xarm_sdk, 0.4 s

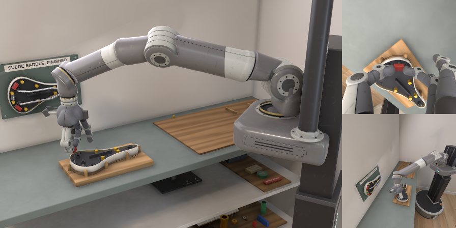R 758 196 82, 0 0 -100, 31 -95 0, 18, tips 0 -22 158, 30 95 176, 0 19 160, -30 95 176. Base. Camera -241 1350 803, 42 -83 -37, -89 -46 -1
arm.set_servo_cartesian([758.1, 196.0, 82.3, 180.0, 0.0, 17.9])
arm.set_gripper_position(100)
arm.move_thumb(0.0, -21.9, 158.3)
arm.move_index(30.3, 94.8, 175.9)
arm.move_middle(0.0, 19.4, 160.5)
arm.move_ring(-30.3, 95.0, 176.1)
base.move(0.0, 0.0, 0.0)

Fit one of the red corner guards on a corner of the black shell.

arm.set_servo_cartesian([756.8, 195.9, 72.1, 180.0, 0.0, 17.8])
arm.set_gripper_position(17)
arm.move_thumb(0.0, -15.2, 155.0)
arm.move_index(30.3, 94.5, 176.1)
arm.move_middle(0.0, 9.3, 156.1)
arm.move_ring(-30.3, 94.7, 176.2)
